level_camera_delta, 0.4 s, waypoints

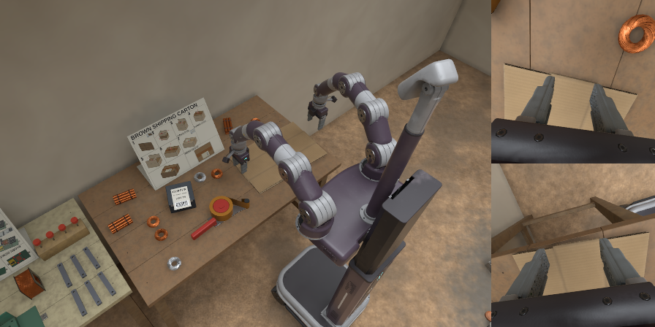R 354 1392 1370, -1 100 0, 57 0 -82, 70. L -39 1401 1086, 1 100 -1, -61 2 79, 50. Base. Camera 1494, -1 78 62, 100 1 0

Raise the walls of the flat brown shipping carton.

R501499499501500500500 L493504502501507501500 B500500500
